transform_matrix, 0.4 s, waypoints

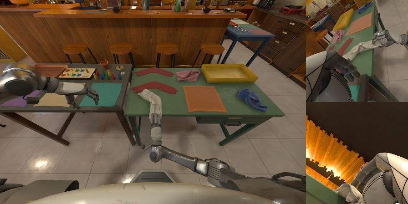R 503 -6 808, 99 0 -11, 11 -1 99, 30, tips 14 25 134, 25 71 136, 6 72 135, -11 72 131. L 461 343 1000, 0 0 -100, -50 87 0, 69, tips 12 -8 134, 25 -94 135, 7 -93 135, -11 -94 131. Base. Head 0 50. Camera 130 2 1415, 64 0 -77, 0 -100 0
right matrix: 0.002 0.106 0.994 0.503 1.000 -0.006 -0.001 -0.006 0.006 0.994 -0.106 0.808; gripper: 0.030; thumb: 0.014 0.025 0.134; index: 0.025 0.071 0.136; middle: 0.006 0.072 0.135; ring: -0.011 0.072 0.131
left matrix: -0.869 -0.496 0.003 0.461 -0.496 0.869 0.002 0.343 -0.004 0.000 -1.000 1.000; gripper: 0.069; thumb: 0.012 -0.008 0.134; index: 0.025 -0.094 0.135; middle: 0.007 -0.093 0.135; ring: -0.011 -0.094 0.131
base: 0.000 0.000 0.000
head: -0.002 0.871

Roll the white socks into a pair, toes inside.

right matrix: 0.002 0.140 0.990 0.502 1.000 -0.003 -0.002 -0.007 0.002 0.990 -0.140 0.808; gripper: 0.015; thumb: 0.016 0.033 0.134; index: 0.025 0.064 0.136; middle: 0.006 0.063 0.136; ring: -0.011 0.064 0.131
left matrix: -0.868 -0.496 0.003 0.461 -0.496 0.868 0.002 0.343 -0.004 0.000 -1.000 1.000; thumb: 0.011 -0.008 0.134; ring: -0.011 -0.095 0.131
